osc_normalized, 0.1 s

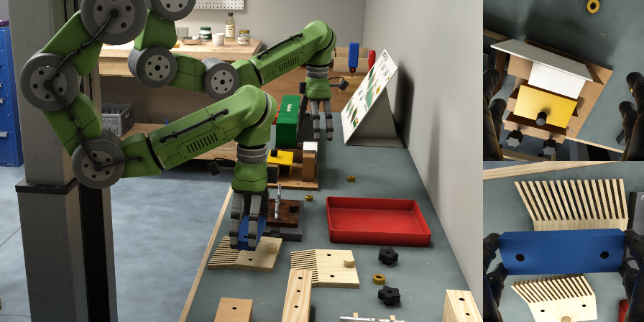R 322 -124 76, 0 0 -100, 9 100 0, 124, tips 18 -72 146, 18 68 147, -18 69 147, -18 -71 146. L 443 406 144, 0 0 -100, 32 -95 0, 126, tips 18 74 147, 18 -74 147, -18 -74 147, -18 74 147. Base. Camera 444 -1295 620, -11 94 -32, 99 12 1

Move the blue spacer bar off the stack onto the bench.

[-0.001, 0.001, -0.021, 0.000, 0.000, 0.000, -0.73, 0.000, 0.000, 0.000, 0.000, 0.000, 0.000, 0.000, 0.000, 0.000, 0.000, 0.000, 0.000, 0.000, 0.000, 0.000, 0.000, 0.000, 0.000, -1.00, 0.000, 0.000, 0.000, 0.000, 0.000, 0.000, 0.000, 0.000, 0.000, 0.000, 0.000, 0.000, 0.000, 0.000, 0.000]
